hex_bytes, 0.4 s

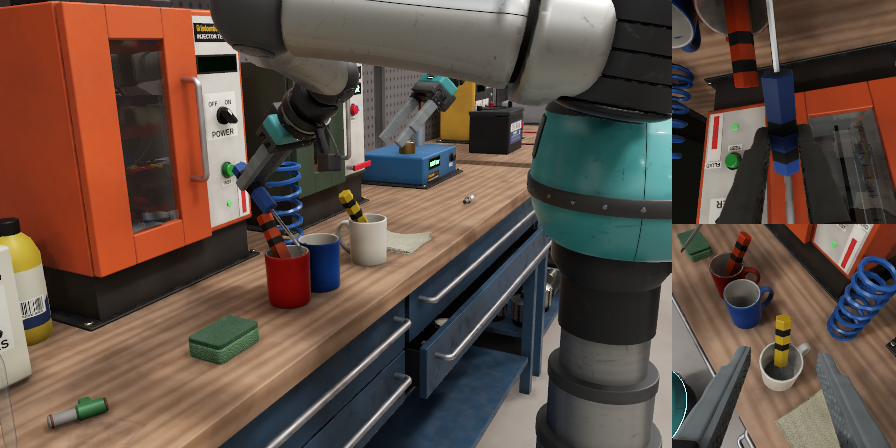R 100 152 1144, -66 71 -25, -36 -1 93, 56. L -133 179 929, -56 66 50, -66 1 -75, 22. Camera 384, -1 26 96, 100 4 0

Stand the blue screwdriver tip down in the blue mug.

8008008008008008004C56DD4957A19C6521929FCE
